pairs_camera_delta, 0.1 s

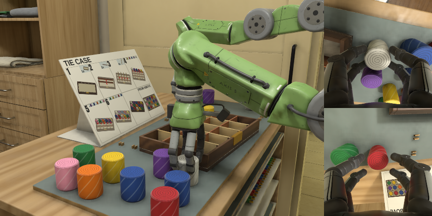R 92 -59 1262, -2 96 28, -60 22 -77, 50, tips 19 -33 146, 18 33 146, -18 33 146, -18 -33 146. L 60 125 735, 0 96 28, -37 26 -89, 42, tips 18 29 146, 18 -29 146, -18 -29 146, -18 28 146. Base. Camera 386, 0 -96 -27

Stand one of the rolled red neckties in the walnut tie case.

R: position x=+0 y=+0 z=+0 thumb thumb_x=+0 thumb_y=+0 thumb_z=+0 index index_x=+0 index_y=+1 index_z=+0 ring ring_x=+0 ring_y=+0 ring_z=+0 | L: position x=+0 y=+0 z=+0 grip=-7 thumb thumb_x=+0 thumb_y=-4 thumb_z=+0 index index_x=+0 index_y=+4 index_z=+0 middle middle_x=+0 middle_y=-1 middle_z=+0 ring ring_x=+0 ring_y=+1 ring_z=+0 | base forward=+0 left=+0 turn_left=+0.0
